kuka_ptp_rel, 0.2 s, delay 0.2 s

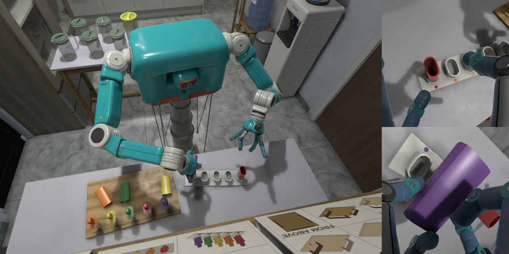R joints 63 31 -49 84 87 -87 -15, 476 -63 930, -14 40 -90, 33 88 34, 39, tips 0 -38 124, 19 0 91, 0 15 125, -19 0 91. L joints 29 36 -18 126 -133 81 -27, 478 164 983, 57 -48 -67, -1 -82 58, 54, tips 0 34 123, 93 0 112, 0 -34 123, -93 0 112. Torso joints 451. Base. Camera 810 -175 1732, -55 16 -82, 28 96 0

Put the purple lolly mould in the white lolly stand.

R: PTP_REL {A1 -0.07, A2 -2.04, A3 1.28, A4 -2.51, A5 0.72, A6 1.67, A7 6.28}
R: GRIP(24.3)
L: PTP_REL {A1 -1.83, A2 -0.55, A3 1.91, A4 1.97, A5 0.57, A6 -0.86, A7 2.15}
L: GRIP(54.0)
